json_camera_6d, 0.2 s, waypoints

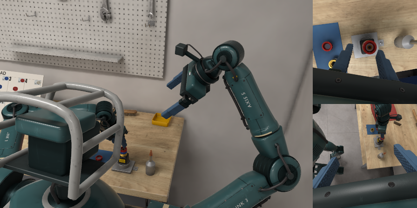R 36 -15 729, -63 47 61, 15 -70 70, 110. L -161 167 1121, 17 68 72, 85 28 -46, 47. Base. Camera 811, 4 -89 -46
{"right": {"position": [0.036, -0.015, 0.729], "rotation": [-0.762, -0.531, -0.371, 0.150, -0.702, 0.696], "gripper": 0.110}, "left": {"position": [-0.161, 0.167, 1.121], "rotation": [0.507, -0.682, 0.527, 0.846, 0.277, -0.456], "gripper": 0.047}, "base": [0.000, 0.000, 0.000]}

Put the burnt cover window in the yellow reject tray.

{"right": {"position": [0.036, -0.015, 0.729], "rotation": [-0.761, -0.531, -0.371, 0.150, -0.702, 0.696], "gripper": 0.110}, "left": {"position": [-0.146, 0.168, 1.124], "rotation": [0.519, -0.686, 0.510, 0.837, 0.286, -0.468], "gripper": 0.047}, "base": [0.000, 0.000, 0.000]}
